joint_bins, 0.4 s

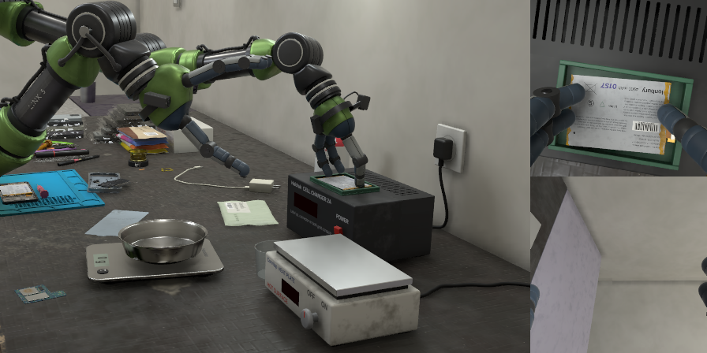R joints -2 45 91 4 -96 -4, 847 -170 300, 98 13 -17, 17 2 99, 126, tips 0 -75 145, 12 74 147, -12 74 147. L joints -2 69 32 9 -62 134, 881 215 138, 16 31 -94, 78 -62 -7, 62, tips 0 41 145, 12 -35 147, -12 -43 147. Torso joints 444. Camera 1222 -1067 461, -35 90 -24, 93 37 2

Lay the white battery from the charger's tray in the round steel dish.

128 128 128 128 128 128 255 128 128 128 128 128 128 128 128 128 128 129 132 127 123 129 94 128 128 128 128 128 128 128 128 128 128
